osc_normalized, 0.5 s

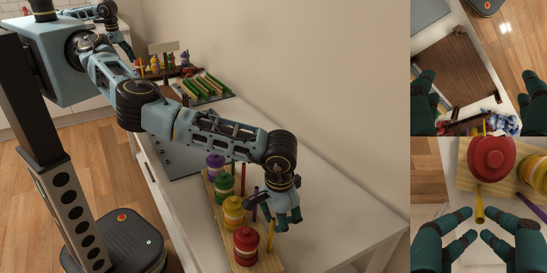R 151 -783 161, 15 -3 -99, 38 92 3, 15, tips 18 -15 131, 19 15 131, -19 10 130, -19 -9 130. L 395 233 297, 4 3 -100, -62 78 0, 112, tips 19 66 131, 19 -66 131, -19 -66 131, -19 66 131. Base. Camera -285 -974 707, 60 58 -55, 68 -73 -5

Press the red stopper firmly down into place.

[0.000, 0.003, 0.096, 0.000, 0.000, 0.000, 0.54, 0.000, -0.017, 0.000, 0.000, 0.014, 0.000, 0.000, 0.043, 0.006, 0.000, -0.043, 0.006, 0.000, 0.000, 0.000, 0.000, 0.000, 0.000, -1.00, 0.000, 0.000, 0.000, 0.000, 0.000, 0.000, 0.000, 0.000, 0.000, 0.000, 0.000, 0.000, 0.000, 0.000, 0.000]
